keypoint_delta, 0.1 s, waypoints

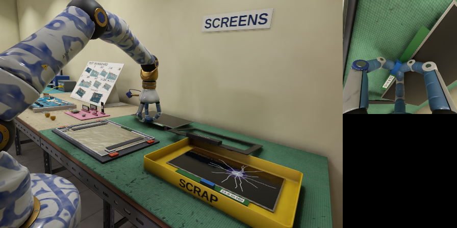R -83 235 813, 3 100 5, 62 -6 78, 6, tips 0 -20 132, 5 4 132, -6 4 132. Base. Camera 247, 2 23 97, 100 -8 0

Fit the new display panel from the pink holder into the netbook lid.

R500490500497500496503500504t500517489i479487479m520488480 B500500500
